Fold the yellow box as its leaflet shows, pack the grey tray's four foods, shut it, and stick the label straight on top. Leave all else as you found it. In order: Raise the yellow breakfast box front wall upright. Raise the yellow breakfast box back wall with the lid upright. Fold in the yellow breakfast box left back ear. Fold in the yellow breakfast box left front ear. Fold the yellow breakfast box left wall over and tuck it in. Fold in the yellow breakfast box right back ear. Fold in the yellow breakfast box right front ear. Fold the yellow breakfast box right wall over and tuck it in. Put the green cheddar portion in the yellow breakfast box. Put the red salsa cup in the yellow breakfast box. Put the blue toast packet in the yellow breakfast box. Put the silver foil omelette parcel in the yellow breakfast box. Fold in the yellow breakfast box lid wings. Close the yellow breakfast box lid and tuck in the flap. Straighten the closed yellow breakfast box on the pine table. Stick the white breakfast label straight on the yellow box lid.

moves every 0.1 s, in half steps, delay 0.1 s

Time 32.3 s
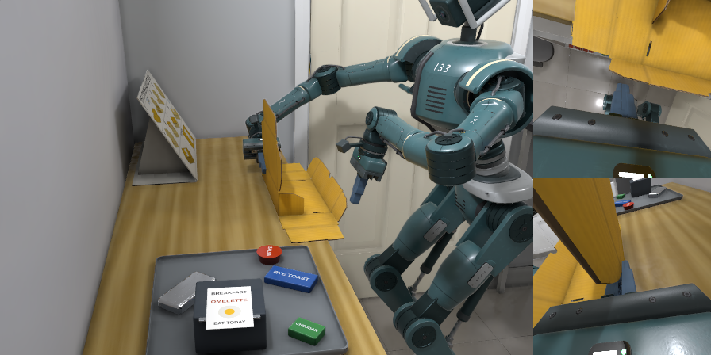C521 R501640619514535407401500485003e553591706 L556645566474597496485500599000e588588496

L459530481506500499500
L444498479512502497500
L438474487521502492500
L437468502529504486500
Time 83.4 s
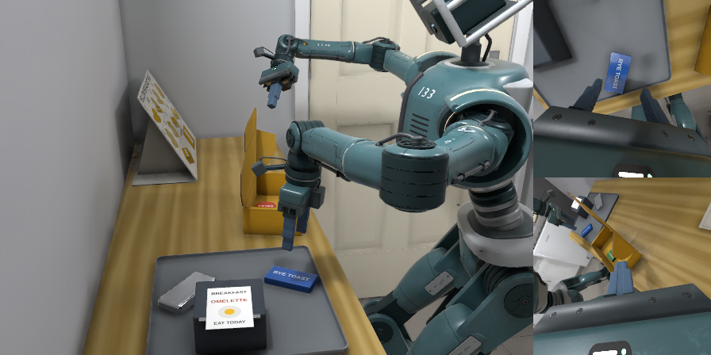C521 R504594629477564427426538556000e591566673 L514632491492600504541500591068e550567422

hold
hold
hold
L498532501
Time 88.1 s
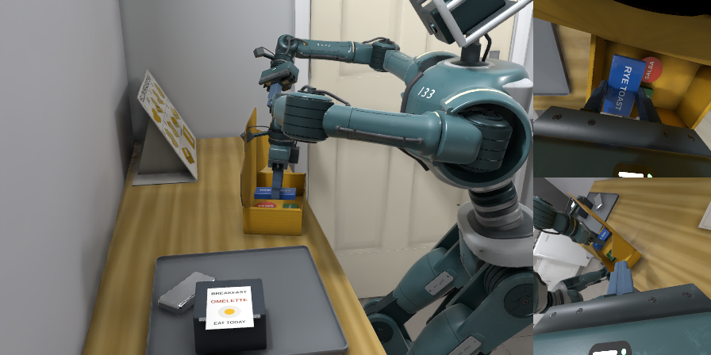C521 R504595629478564427427538556000e591566673 L505636559491599493511508599049e519564490

L493568485
L495558492
L495544496500500500509
L498526501
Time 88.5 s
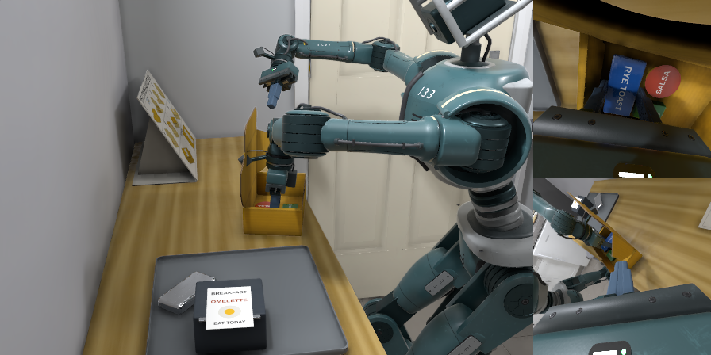C521 R504595629478564427427538556000e591566673 L504648557491599494510507599053e518571489

L500510500
hold
hold
hold
L500466500
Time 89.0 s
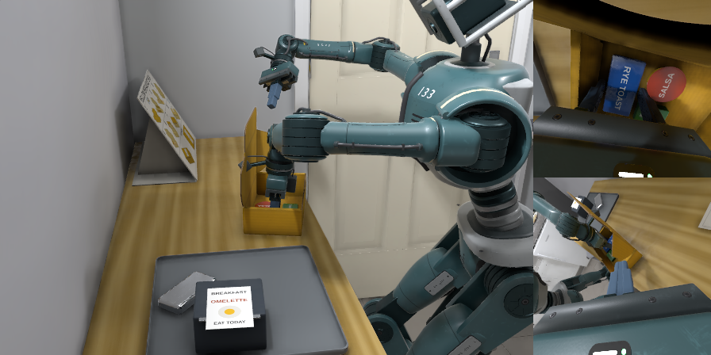C521 R504595629478564427427538556000e591566673 L504649557490599494510507599058e518572490

L501428502500500500518
L507390503
L515384493500496500500e508430483
L523412446499478506500
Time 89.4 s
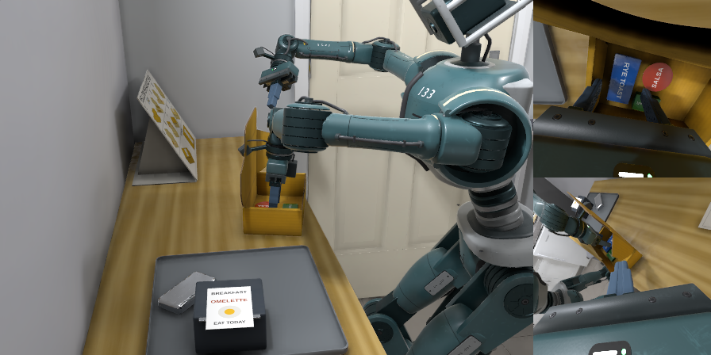C521 R504595629478564427427538556000e591566673 L505633557490599494510507599076e519561487

L528454395498458508500
L519482365497448511500
L500494361497444514500
L466500370497444514500
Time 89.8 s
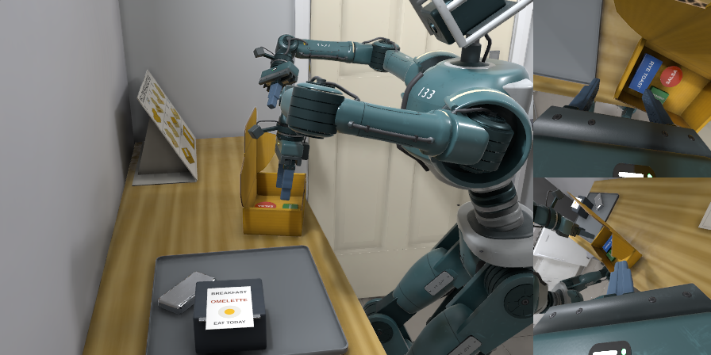C521 R504595629478564427426538556000e591567673 L510623536485598489480508598076e523553466

L430502381496446512500
L407502393497450511500e522502441
L395504401497450511500
L392504407497452514500
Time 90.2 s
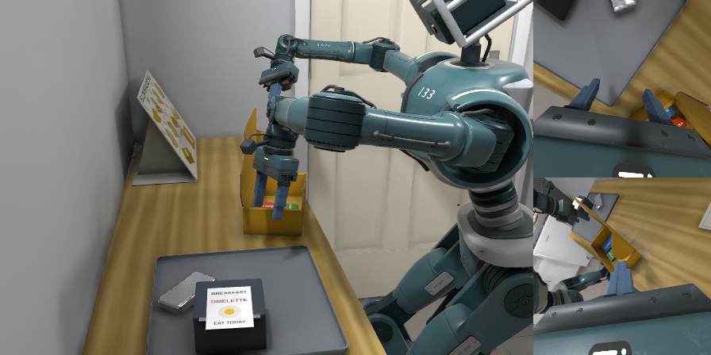C521 R504594629478564427427538556000e591566673 L495623512482597482445506583076e528554452

L391506405496452512500
L394510406497452514500
L402524412497456511500
L429558431498472508500
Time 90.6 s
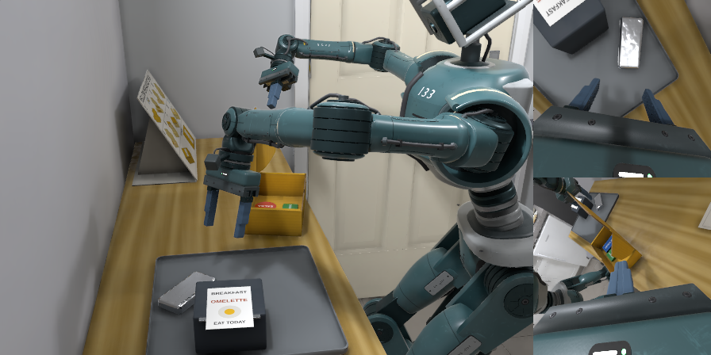C521 R504595629478564427427538556000e591566673 L473625492482595473419501559076e528558449

L457582454
L480564475
L495524492
hold
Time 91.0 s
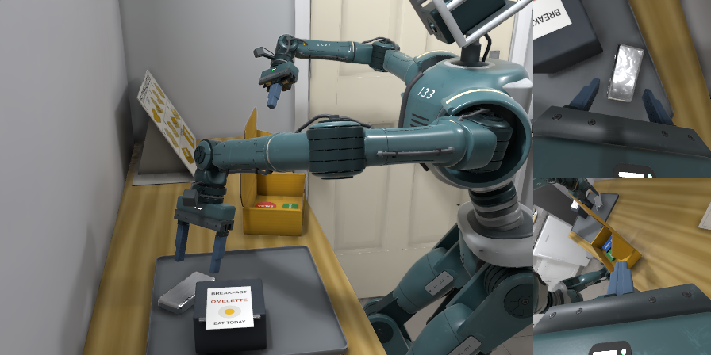C521 R504595629478564427427538556000e591566673 L465637483482594471414500552076e527564449

hold
hold
hold
L487532491
L478562483
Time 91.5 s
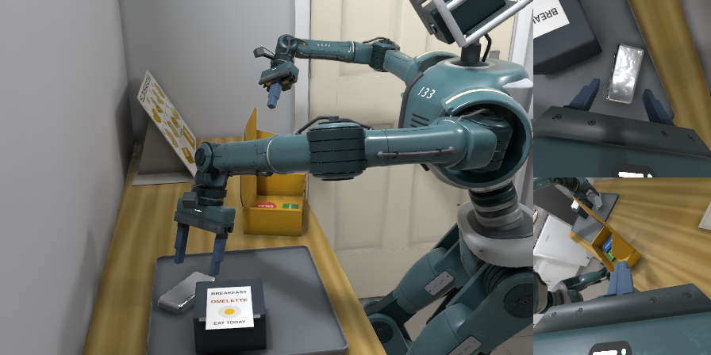C521 R504595629478564427427538556000e591566673 L465637483482594471415500552076e526565450

L479564482e493526511
L488542489
L496520493
hold
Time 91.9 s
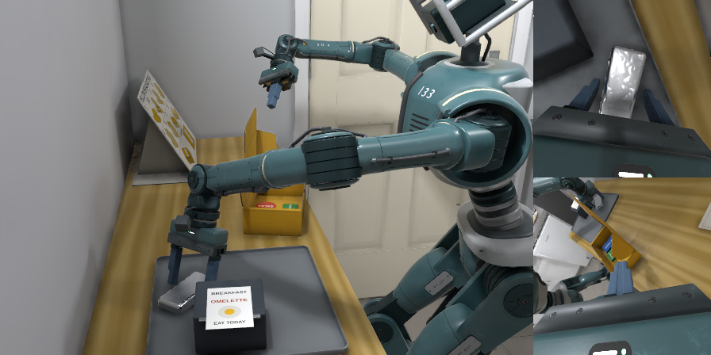C521 R504595629478564427427538556000e591566673 L462649480482594471415500552076e525570452

hold
L501498502500500500497
hold
L500500500500500500497
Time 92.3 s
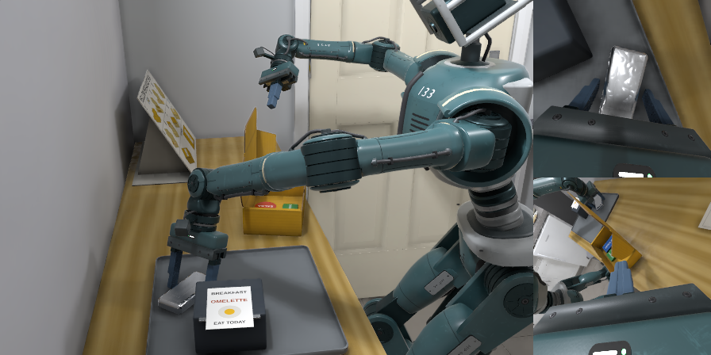C521 R504595629478564427427538556000e591566673 L462649480482594471415500552073e525570452

hold
L500500500500500500497
hold
L500500500500500500497
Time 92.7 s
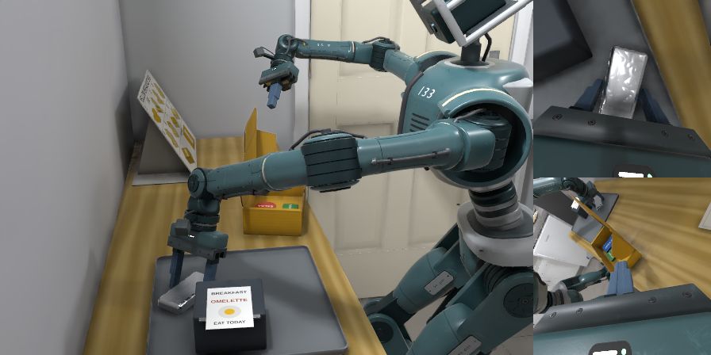C521 R504595629478564427427538556000e591566673 L462649480482594471415500552067e525570452

hold
L500500500500500500497
hold
L500500500500500500497
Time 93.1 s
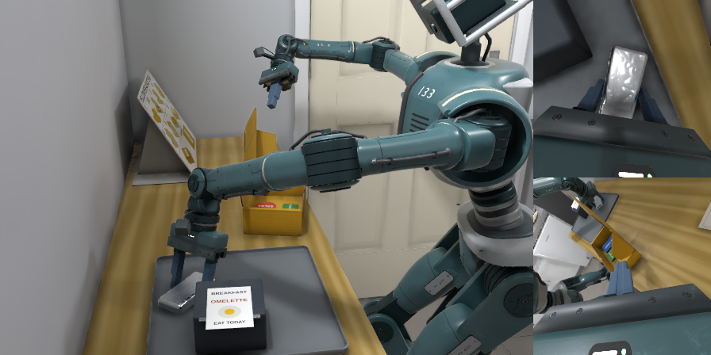C521 R504595629478564427427538556000e591566673 L462649480482594471415500552061e525570452

hold
L500500500500500500497
hold
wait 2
L504480507
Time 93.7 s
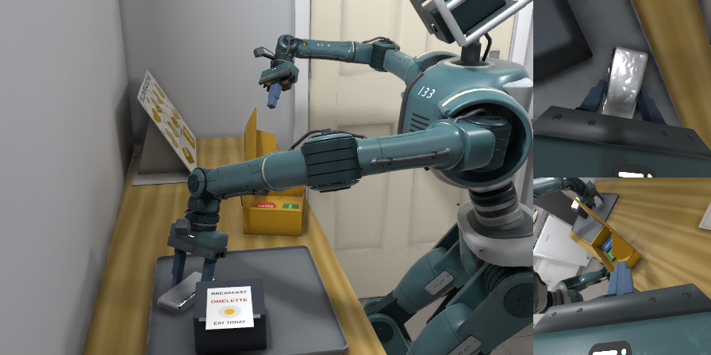C521 R504595629478564427427538556000e591566673 L462649480482594471415500552056e525570452

L509454514
L513422520
L518404529
L528400537500504500500
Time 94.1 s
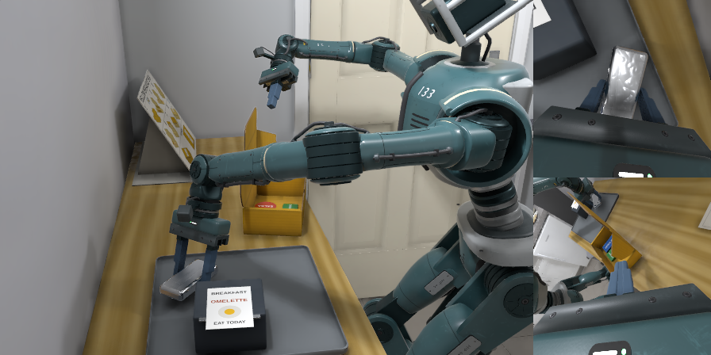C521 R504595629478564427427538556000e591566673 L464638483482594471415500552056e526563450

L538412545500508500500
L556444555500516500500
L573474567502526499500
L582494571502530499500e506482499
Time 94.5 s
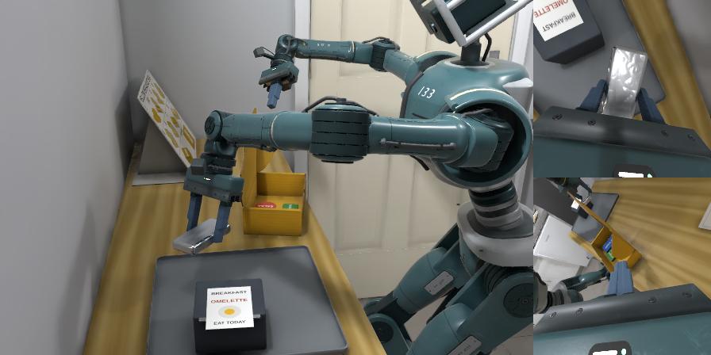C521 R504595629478564427427538556000e591566673 L473622493479594473419499559056e528556449

L586500573503532501500e503482505
L586502573501530502500
L586502573503530501500
L583502575502532499500
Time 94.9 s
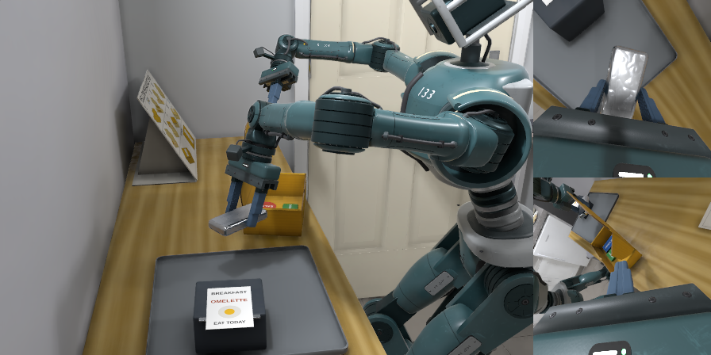C521 R504595629478564427427538556000e591567673 L491622509473594479435498576056e528553452

L581502579502532499500
L573502589502534499500
L561502597503534501500
L545502602503534501500e480492581
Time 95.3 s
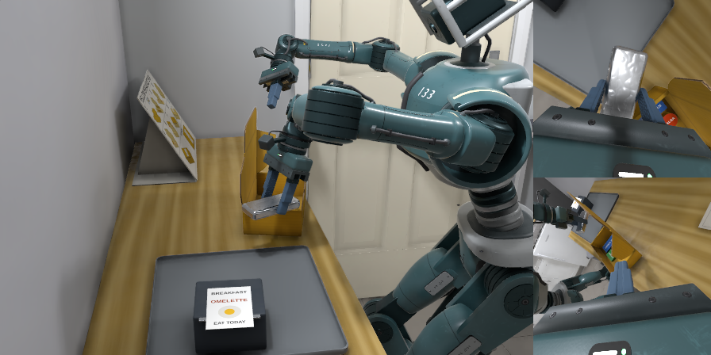C521 R504595629478564427427538556000e591567673 L507622526469594488455497589056e524552463

L530504608503534501500
L515504614503532501500
L503504614503532501500
L496502614503530501500
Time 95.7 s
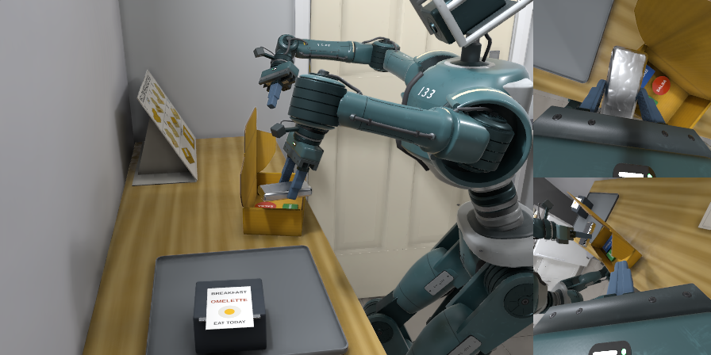C521 R504595629478564427427538556000e591566673 L512623549467594497477495597056e521552482

L497504615503532501500
L495502616501532502500
L495506612502530503500
L491522591504524502500
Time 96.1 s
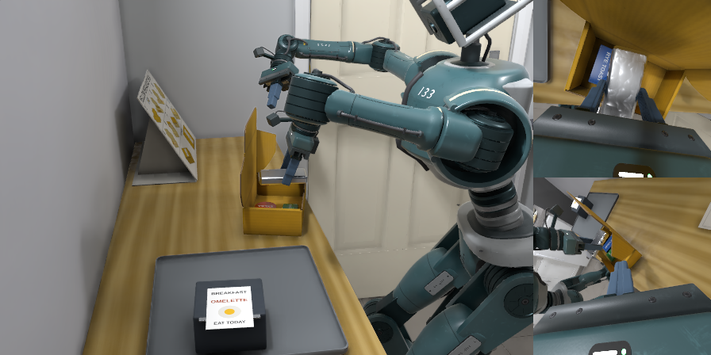C521 R504595629478564427427538556000e591566673 L511624574467594505500494600056e522556500

L489542566503516501500
L488558538500508500500
L492568521
L494570513
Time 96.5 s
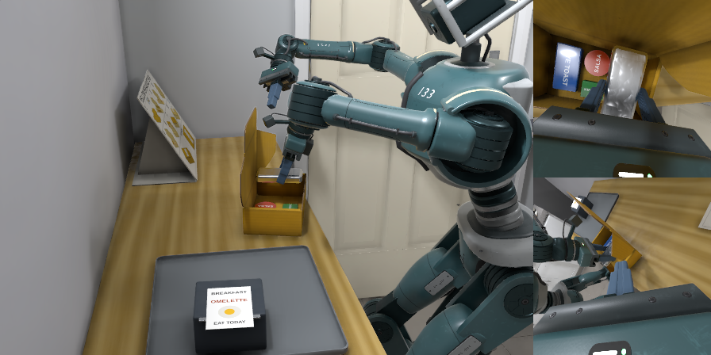C521 R504595629478564427427538556000e591566673 L509634586467594509510494599056e523564509

L495566510
L497556507
L497542502501500502509
L498524501
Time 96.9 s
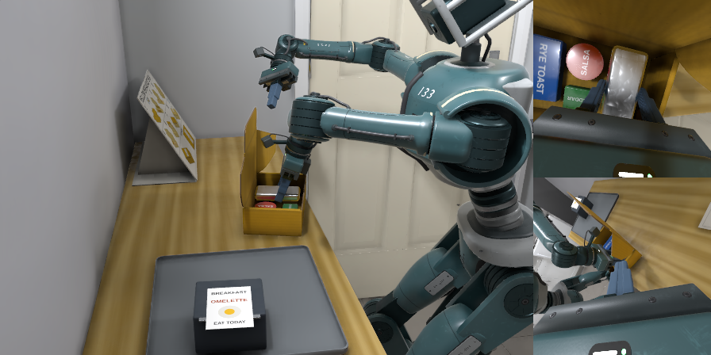C521 R504595629478564427427538556000e591566673 L508647588467594510510494599057e523571512

L500510500
L500504500
hold
hold
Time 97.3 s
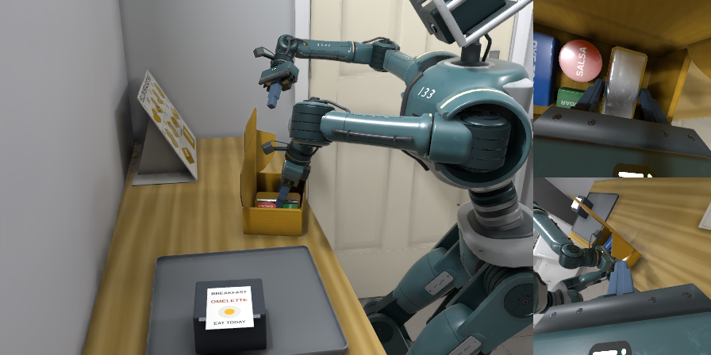C521 R504595629478564427427538556000e591566673 L508649588466594510510493599065e523572513

R497496488494516475534 L501470497
R493492478488534451500 L501436494
R492488472483542440500 L500402486
R492488472482542438500 L500390474503500498460
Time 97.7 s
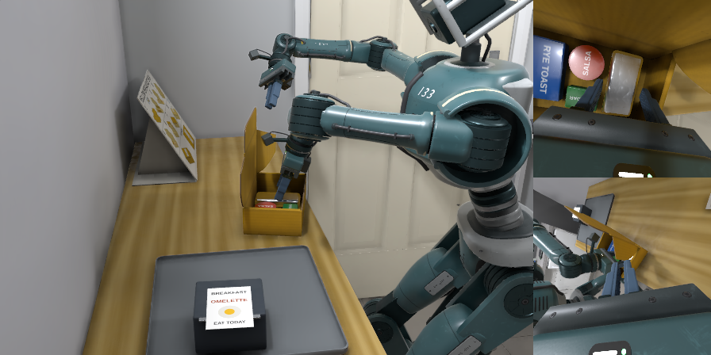C521 R503593625481565426452560564017e588565672 L508637587466594510510493599065e523565510

R494490471483540440500 L489408445518500498460
R494488471485540439500 L477436415536500497460
R493488469485542439500e478482491 L471464393546498495460
R491488470485542439500e482480490 L470478389549500495460
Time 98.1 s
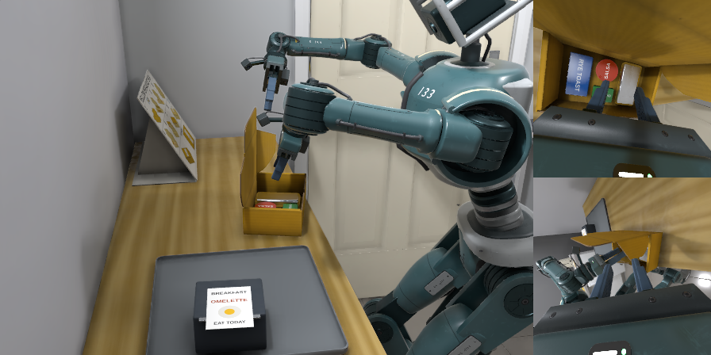C521 R501591619487563424503577563034e583562670 L505622571468590530510471595036e519559481

R492488472483542440500e482482490 L471482386550500497464
R492488472483540440500 L470480384550498497500
R492488472485542439500 L467480384549498495500e584542322
R492488472485542439500 L465480385549500495500e598536351
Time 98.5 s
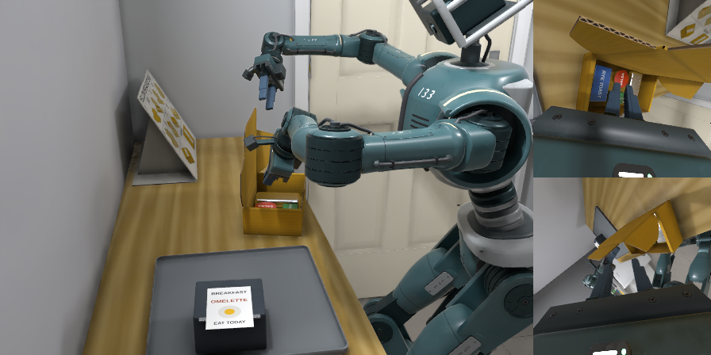C521 R500588613490559420554571546034e580559668 L499618547470574560508439579000e531568442

R491488475485538443500 L465480392547500496500
R491490475486536447500 L462478401546498497500e595546407
R491490475485536446500 L438484435534498498500e551548456
R490488473483538442500 L407486480519498500500
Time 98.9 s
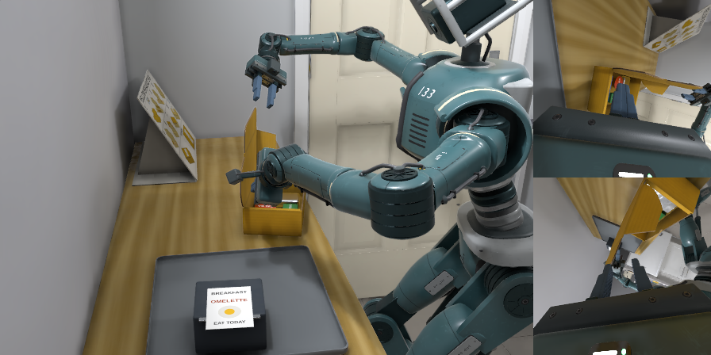C521 R498586608491555417587545520034e577556666 L490614527470552580506418556000e549577423

R488488474483540440500 L411490532
R488490474485542439500 L445496570
R493490478488532455500 L480498567
R498494489494514480500 L497500533
